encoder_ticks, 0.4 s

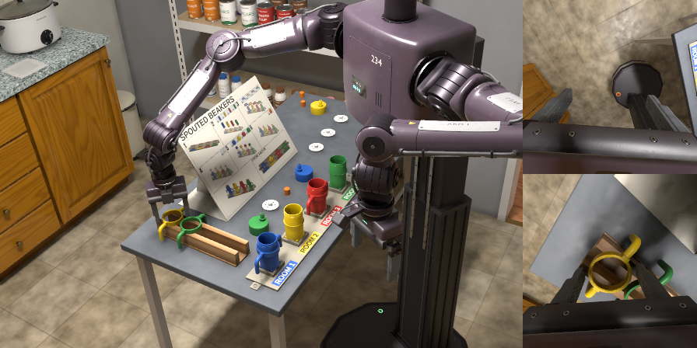R joints 81 33 -125 52 -53 17 -135, 574 -346 61, 0 0 -100, -96 29 0, 76. L joints 143 75 -141 133 -83 9 142, 342 311 298, 0 0 -100, 0 -100 0, 110. Torso joints 894. Base. Camera 915 1060 1183, -34 -74 -58, -88 46 -8
2973,2419,626,2644,1450,2238,510,76,3680,2907,438,3561,1107,2151,3669,110,894,0,0,2048

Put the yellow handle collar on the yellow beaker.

2972,2418,626,2642,1450,2238,510,56,3679,2906,438,3561,1108,2151,3669,110,894,0,0,2048
